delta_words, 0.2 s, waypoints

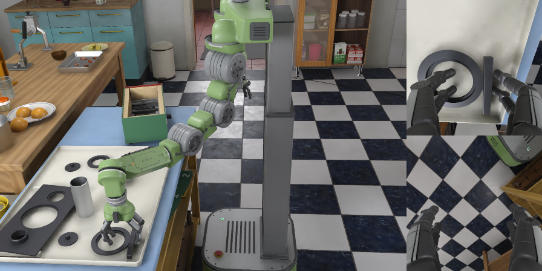R 148 1031 2226, 0 100 0, -76 0 -65, 126, tips 18 -74 147, 18 74 147, -18 74 147, -18 -74 147. L -305 955 1051, 0 100 0, 100 0 -5, 69, tips 19 43 147, 18 -42 147, -18 -43 147, -18 42 147. Base. Camera 1756, -3 49 87, 100 5 0

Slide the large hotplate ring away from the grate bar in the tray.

R right 0 tipaway 0i500500500m500500500r500500500 L right 4 away 20 open 1t500501500i500500500m500500500r500500500 B501501500
